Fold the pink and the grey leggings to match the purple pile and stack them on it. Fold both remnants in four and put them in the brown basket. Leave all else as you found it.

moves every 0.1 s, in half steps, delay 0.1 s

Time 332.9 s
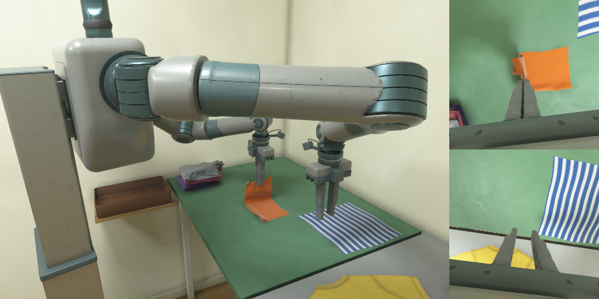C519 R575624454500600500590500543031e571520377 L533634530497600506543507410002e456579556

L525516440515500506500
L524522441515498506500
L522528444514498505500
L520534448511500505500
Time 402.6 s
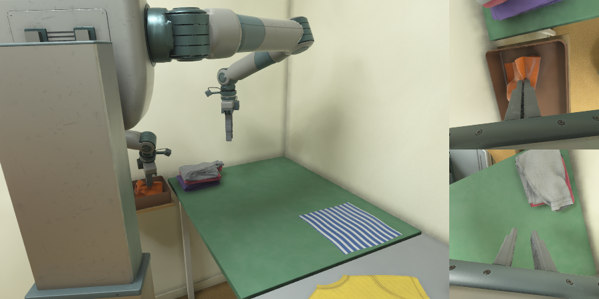C519 R502596567499600500509500600030e558492514 L407647565482590540539544419003e343558511

L488440521494492491500
L490444515494490488500
L493452507494482484500
L494458501495474479500
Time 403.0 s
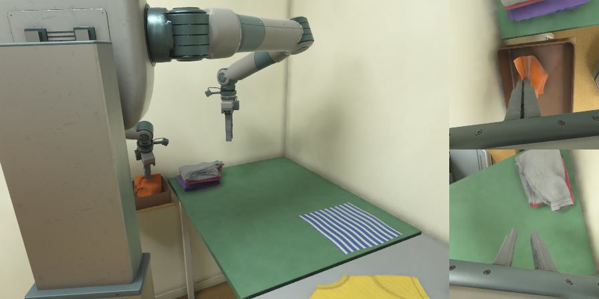C519 R501596567500600500509500600030e558492514 L405639568485592536546538420003e339554513

L494462498494470477500
L496466495496466475500
L493470495496466475500
L495474497496466475500
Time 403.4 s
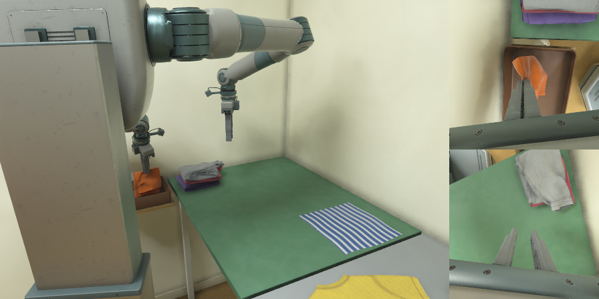C519 R501596567499600500509500600030e559492514 L405633568492595531564529428003e334554511

L495478497496466475500
L495482497494464477500
L496486495494464477500e482508487
L495488497494464477500
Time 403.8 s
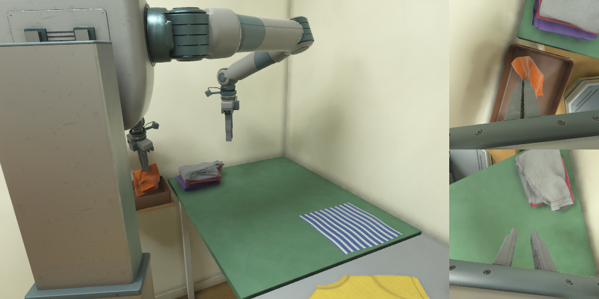C519 R501596567499600500509500600030e559492514 L404630568499596528579518441003e331556509

L493492495494464477500
L493492495494464477500
L495494494493462478500
L496494495493462478500
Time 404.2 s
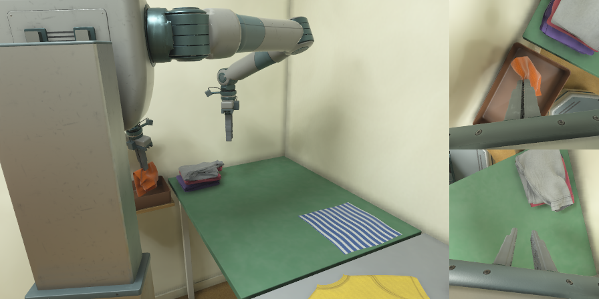C519 R501596567500600500509500600030e559492514 L404629568505597525590506458003e328558506

L497496493493462478500
L495496494493464478500
L495496494493464478500
L495496494493464478500
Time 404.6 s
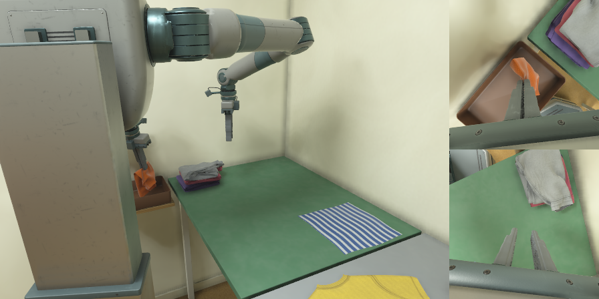C519 R502596567499600500509500600030e559492514 L403629567512597523597494477003e326561502

L497496493493464478500
L497498493493464478500
L496498495491464479500
L496500495489464478500
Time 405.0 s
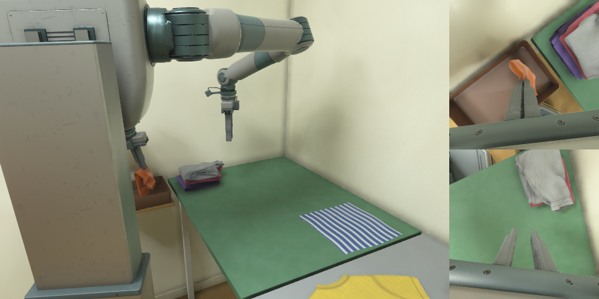C519 R501596567499600500509500600030e559492514 L403629566518596522598482496003e324564498

L496502495487466476500
L498502496486466475500e493512483
L498504496486468475500
L497504498486468475500
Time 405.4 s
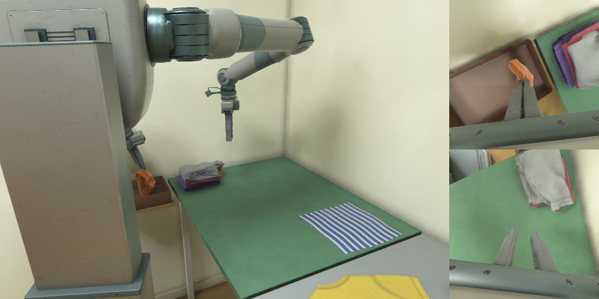C519 R501596567499600500509500600030e559492514 L403629566527594519594470516003e323567494

L498506496486470478500
L496508495488470479500
L498506496490476483500
L497504498492480487500
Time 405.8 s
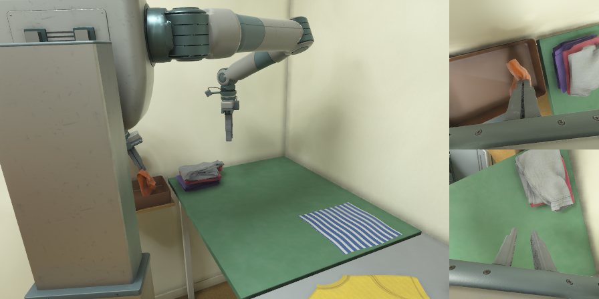C519 R501596567499600500509500600030e559492514 L403631566535592517586461533003e322569491

L497502498
hold
hold
hold
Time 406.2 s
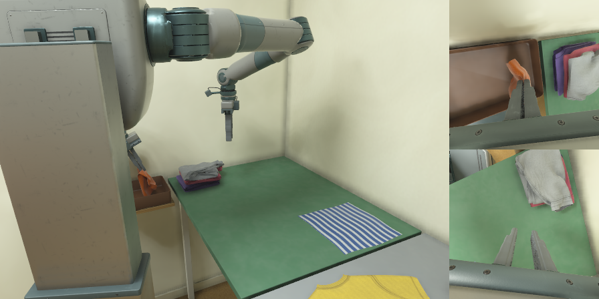C519 R501596567500600500509500600030e559492514 L402631566536592517583460538003e322570490

L500498497
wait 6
L496508499501500496500
L490518500502498494500
L482530497501498491500
L473536493502498490500
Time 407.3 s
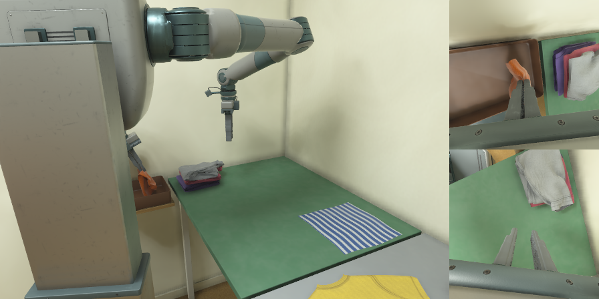C519 R502596567499600500509500600030e559492514 L402633566538591517583458538003e321571488

L463536486505500489500
L452532481506500487500
L447530475506500487500
L444530475505500489500
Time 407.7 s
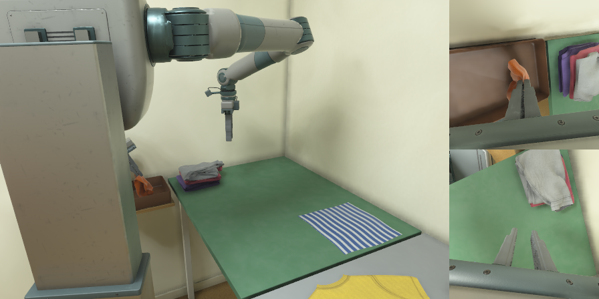C519 R501596567499600500509500600030e559492514 L396639564543588519580453537003e316573481

L447532475505500489500
L448532476504498491500
L448532476504498491500
L451534476504498491500
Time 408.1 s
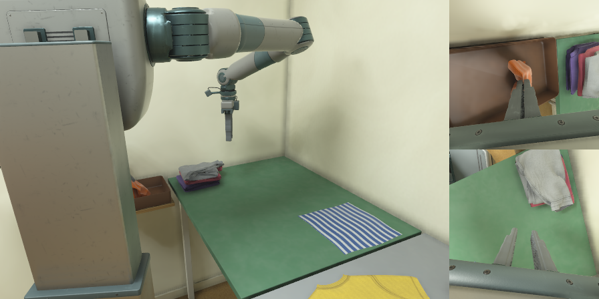C519 R501596567500600500509500600030e559492514 L388644560548585522577447536003e310574474

L450534477
L451534476503500495500
L453532477
L457530477
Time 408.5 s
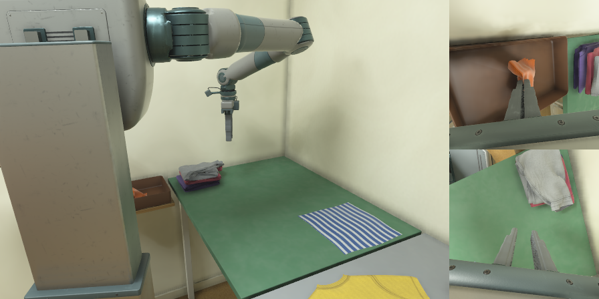C519 R501596567500600500509500600030e559492514 L381649557551583523575444535003e305574468

L465524483500500500500
L472518488
L482510490
hold
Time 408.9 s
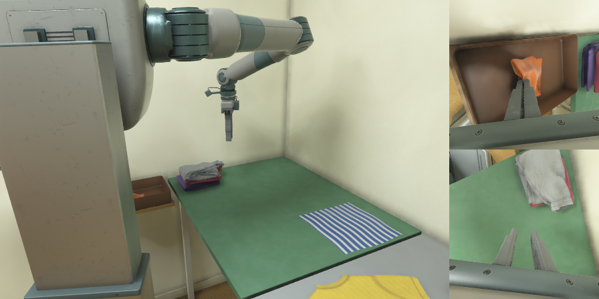C519 R501596567500600500509500600030e558493514 L375653554551583524575444535003e304574465

hold
hold
hold
L495502497
L489506495499500502500
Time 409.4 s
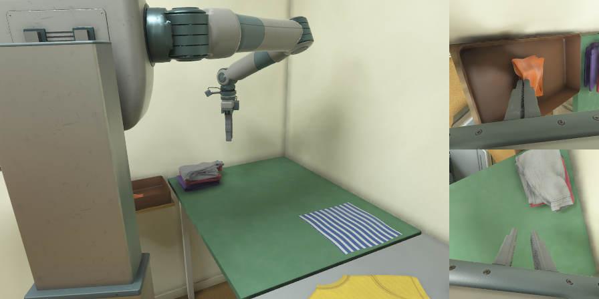C519 R501596567500600500509500600030e558493514 L375654554551583523575444535003e303574465

L480514491497500505500
L475518487497500508500
L472520488497500508500
L473518486497500508500
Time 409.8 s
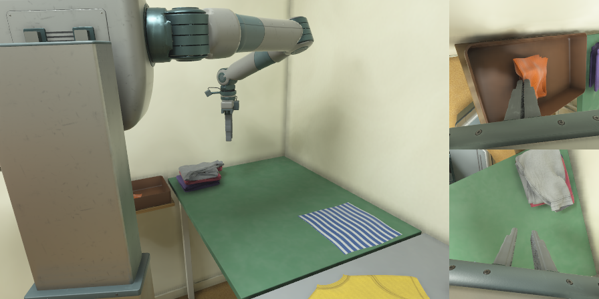C519 R501596567500600500509500600030e558493514 L371656553548585522577447536003e303574464

L476516488
L482512490499500504500e495494507
L487506494e497494508
L493502495499500502500
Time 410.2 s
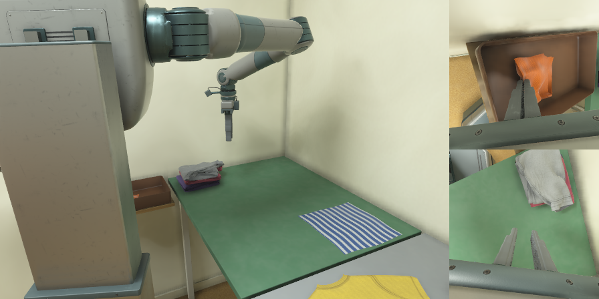C519 R501596567500600500509500600030e558492514 L368659551546586521578449536003e302573464

hold
hold
hold
hold
L502496501500500500512
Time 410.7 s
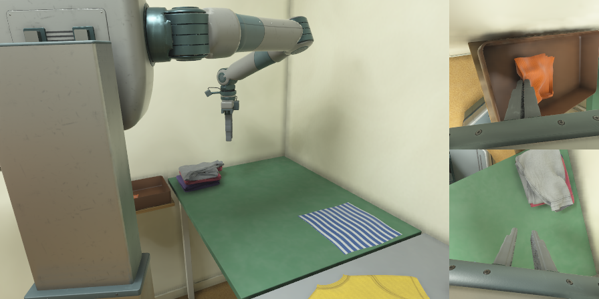C519 R501596567500600500509500600030e558492514 L368659551546587521579450536003e302572465

L504494501502500501519
hold
L503494500
hold
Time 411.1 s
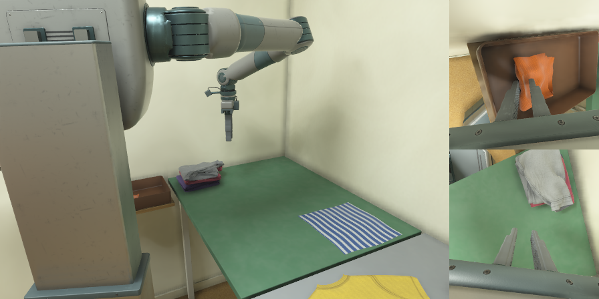C519 R501596567500600500509500600030e558492514 L368659551545587521579450536022e302572465

hold
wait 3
L495490497
L492480494498500499500
L485464490497500500500
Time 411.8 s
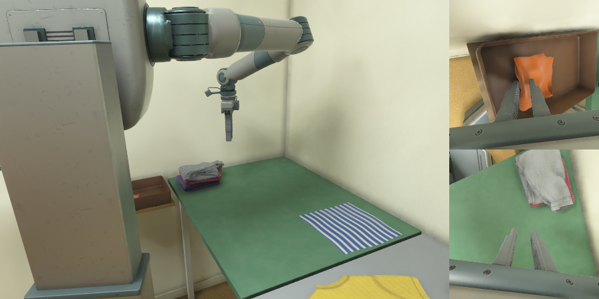C519 R501596567500600500509500600030e558492514 L368657551545587521579450536022e301572465

L481452489498500503500
L479442488497500508500
L479440485495500511500
L488438486494500513500
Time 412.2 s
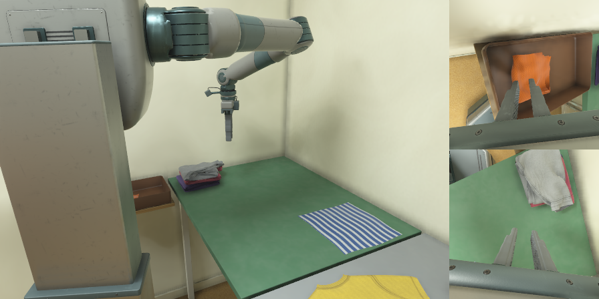C519 R501596567500600500509500600030e558492514 L365650550542588520580453537022e297569464

L495438489492500514503
L506436492492500514500
L513438492492500514500
L517440493492500514500
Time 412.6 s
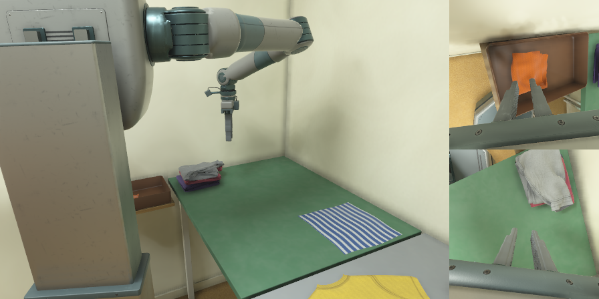C519 R501596567500600500509500600030e558492514 L365640548535592516584461539025e295565467

L520446492494500513500
L521454495495502511500
L520464497496502509500
hold
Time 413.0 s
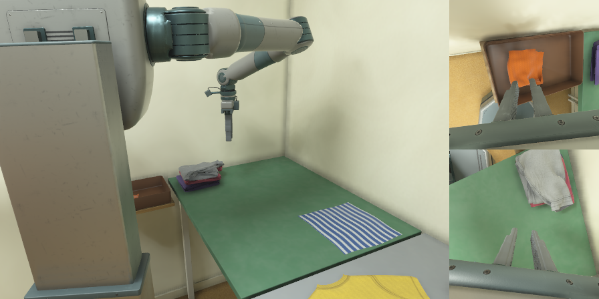C519 R501596567500600500509500600030e558492514 L368633548530595513586468539025e296564472

hold
L502494497
hold
hold
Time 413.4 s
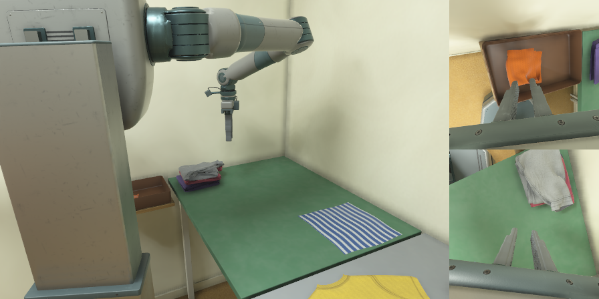C519 R501596567500600500509500600030e558492514 L369631548528595512587469540025e297564473

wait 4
L501500498
R500498497
hold
hold
L506486499499494502503
L513470499495488504500
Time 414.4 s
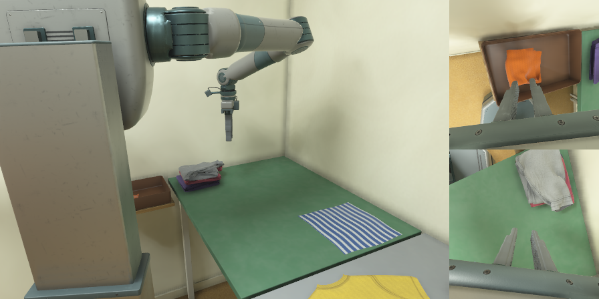C519 R501596567500600500509500600030e559492514 L370631548528595512587469540026e297564473

L524448500491480509500
L536434501488472511500
L543430501486468512500
L550432501485466514500
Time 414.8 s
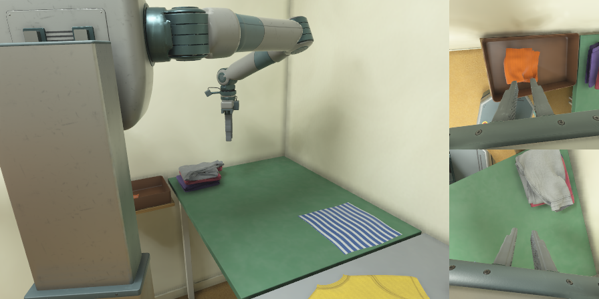C519 R501596567500600500509500600030e559492514 L373624548523597511583475550028e301564479

L553442501486464512503
L556450500489464512500
L559456500489462512500e572504558
L563460500490462510500e577504557
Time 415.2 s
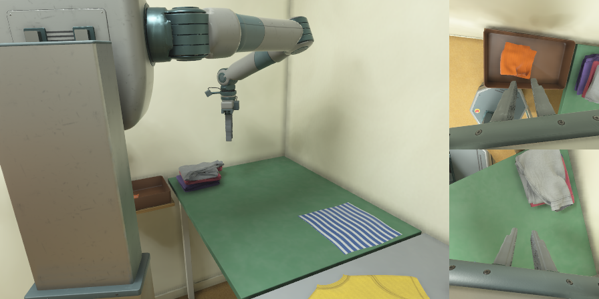C519 R502596567500600500509500600030e559492514 L382615549515599507573484567031e311565488

L568462501490462510500e578496560
L573466500492462511500e571482567
L576470500493462510500e565466575
L578474501493462510500e561454580
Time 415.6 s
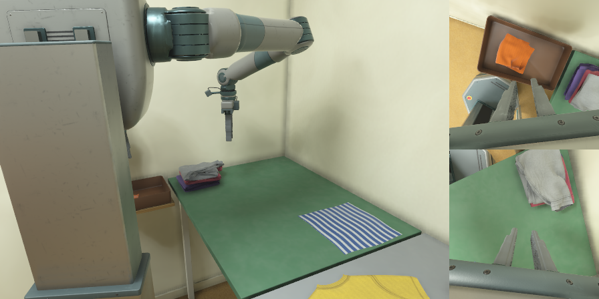C519 R502596567500600500509500600030e559492514 L393610549508600505558492581031e323563498

L573478500491464509500e562452572
L570484501493466507500e562456565
L559488500494472505500e555464551
L547492499497480505500e544474538
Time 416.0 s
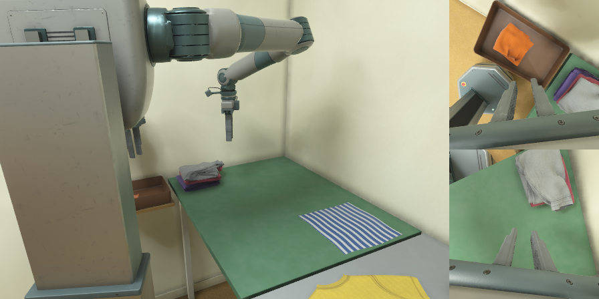C519 R502596567500600500509500600030e559492514 L405607550502600501541498591031e332556509

L528494498498488503500e530482523
hold
L504498498
hold
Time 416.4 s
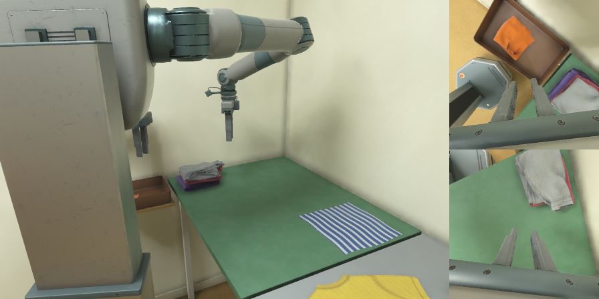C519 R502596567499600500509500600030e559492514 L410606550500600500535500594031e335554511

hold
hold
B500500496
B500500489
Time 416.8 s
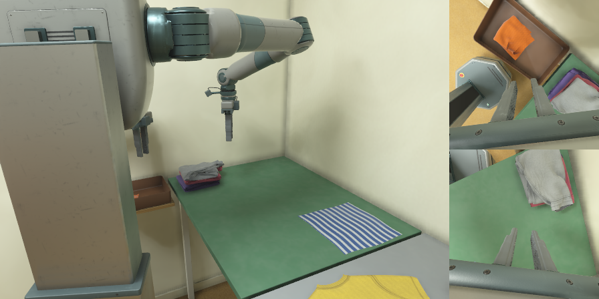C519 R502596567500600500509500600030e559492514 L410606550500600500535500594031e336554512

B500500479
B500499471
B499499463
B499499455
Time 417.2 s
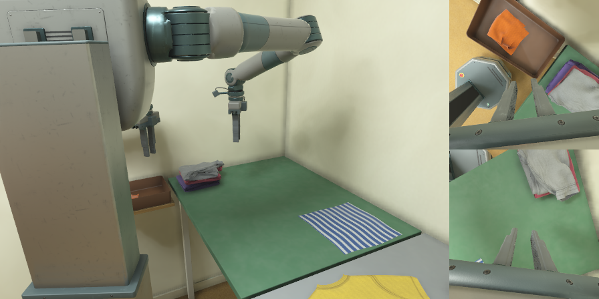C519 R514596560500600500517500599030e566492503 L421606550500600500542500591031e344554518

B499499447
B499499441
B499499435
B499499430
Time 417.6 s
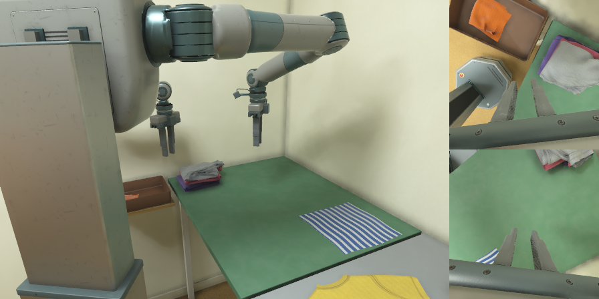C519 R537596542500600500533500594030e579492477 L444606548500600500557500582031e362554530

B499499425
B499499421
B499499417
B499499416
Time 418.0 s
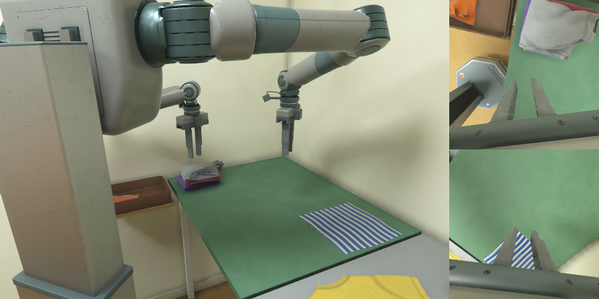C519 R563596513500600500554500584030e589492440 L474606540500600500574500567031e390554540

B498499415
B498499414
B499499414
B499499416
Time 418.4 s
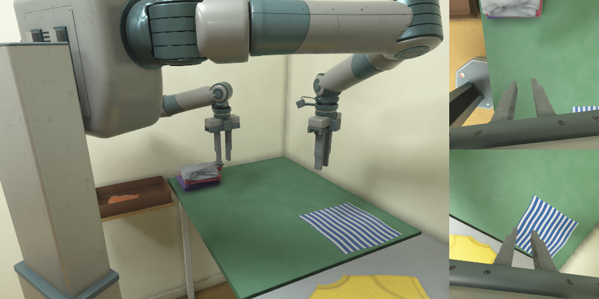C519 R583596475500600501573500568030e590492397 L503606523500600500588500547031e422554544

B499498418
B499498421
B499499426
B499499431
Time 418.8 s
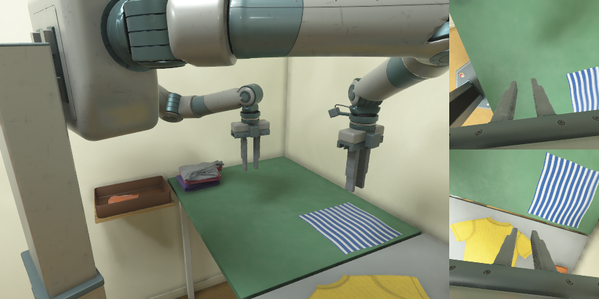C519 R593596436500600501587500550030e582492359 L526606501500600500597500525031e452554541

B499499436
B499499442
B499500449
B499499456
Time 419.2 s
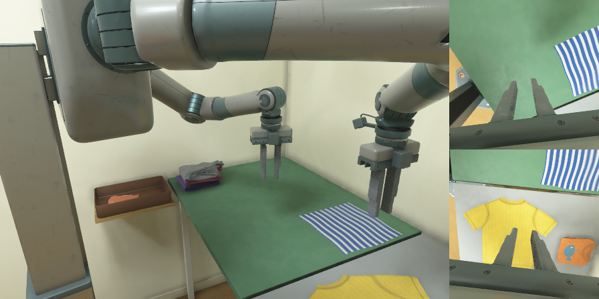C519 R594596406500600501594500534030e570492332 L540606482500600500600500508031e473554533

B499499464
B500499473
B500500481
B500500490
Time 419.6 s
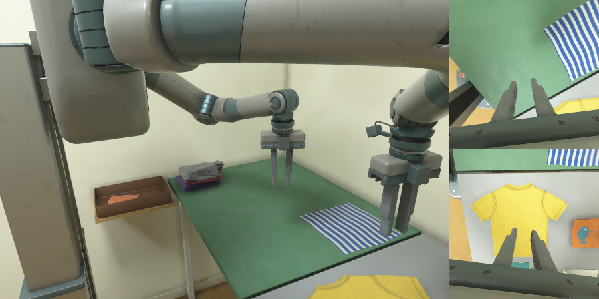C519 R593596391500600501597500526030e563492320 L545606471500600500600500499031e483554528

hold
hold
hold
hold
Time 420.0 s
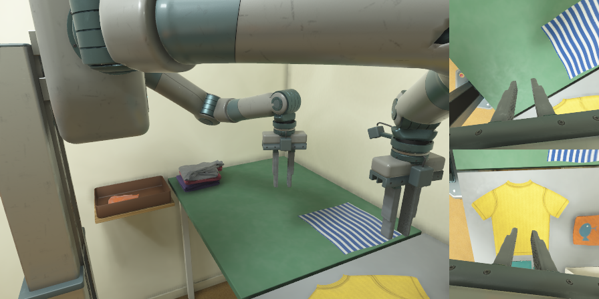C519 R592596391500600501597500525030e562492319 L545606471500600500600500499031e484554528

hold
R498502520500498500500 L505500511500496500500
R497508542500496500500 L514502522500492500500
R498516577500494500500 L527506538500486500500
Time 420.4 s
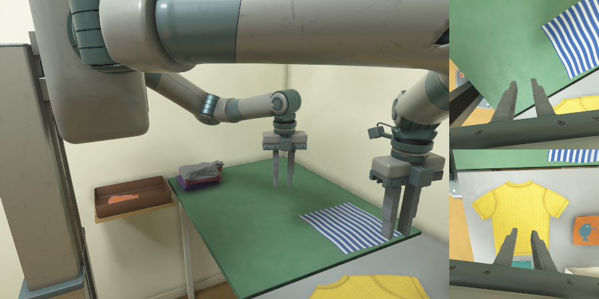C519 R593597393500600501597500526030e563493321 L546606472500600500600500500031e484554528

R499524602500492500500 L538510551500480500500
R501528618500492500500 L545512558500478500500
R500530625498490499500e537524621 L547514562500476500500
R499532626498490499500e533524628 L547512562501476498500
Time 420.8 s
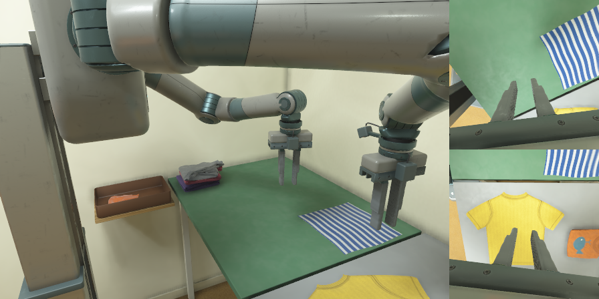C519 R593601409499600500595501530030e569496336 L553608480499600500599501511031e484553529

R499530626501490498500e527526629 L547512562501476498500
R498530625501490498500 L547512562501476498500
R498530625501490498500 L548512560500476497500
R499530626501490498500 L548512560500476497500
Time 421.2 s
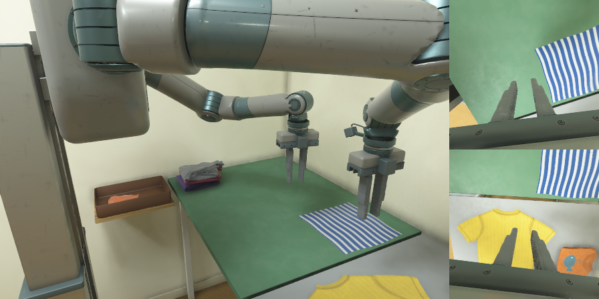C519 R593606429500600500594500535030e572500355 L560611490499600500597501524031e486551529

R499530626500490500500 L548512560501476498500
R499528619501490498500e495536626 L545512558500476500500
R499526609501492498500 L541510553500478500500
R498520589501494498500 L532508545501482498500
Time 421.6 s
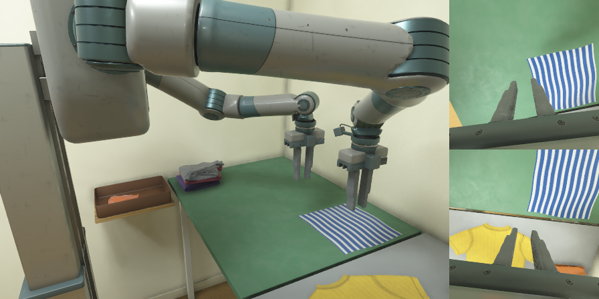C519 R594611448500600500592501540030e572506374 L568613499499600499593501537031e488549528

R498516569501494498500 L525504534501486498500
R497510542 L515500520
L508498510
hold
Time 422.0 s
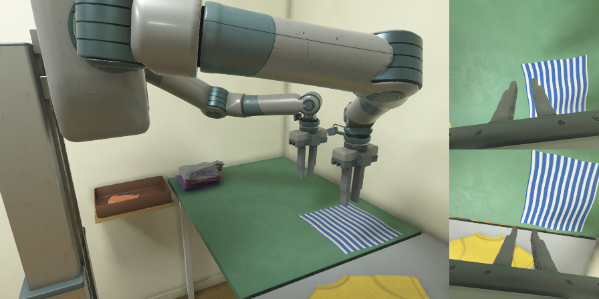C519 R593614456500600500590500543030e570509383 L571614503500600500591500542031e489548528

hold
hold
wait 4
R500500497e500506507 L498502499e507498500
R500512497e500518507 L498512499e507510500
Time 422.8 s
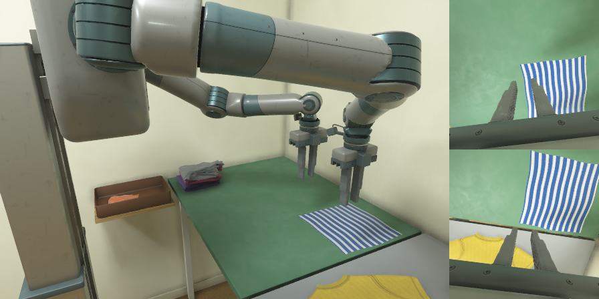C519 R593614457500600500590500543030e570509383 L572614504500600500591500542031e489548528

R498530499e500536507 L497530500e507528500
R497548500e497556508 L497550500e505546496
R497564500e496568509 L496566499e503558492
R497564500e496568509 L498564499e503558492
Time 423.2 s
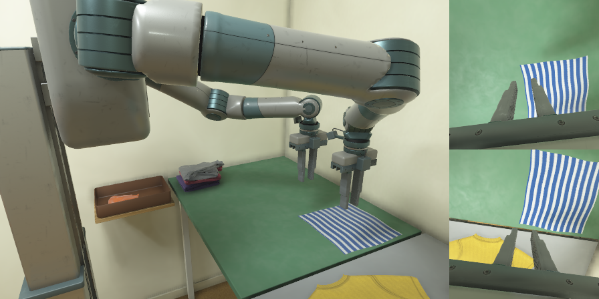C519 R594619456500600500590500543030e570515383 L572619504500600500591500542031e490553528

R498562499e496568509 L497562498e505558493
R497558498e497564508 L498556499e505556493
R497552498e498562506 L498552499e505554496
R496554499e498562506 L498554499e505556496
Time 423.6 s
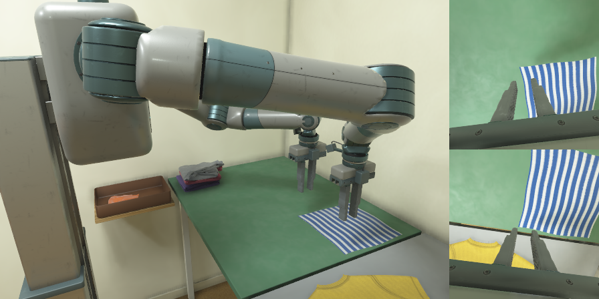C519 R594629456500600500590500543030e570524383 L572629504500600500591500542031e490563528

R497552500e498562506 L498552499e505556496
R497546500e499558504 L497546500e506554499
R498530499e499542504 L497530500e506538499
hold
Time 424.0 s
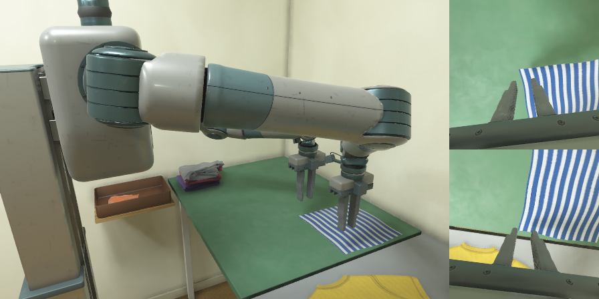C519 R594638457500600500590500543030e570533383 L572638504500600500591500542031e490571528

R498502499
hold
hold
hold
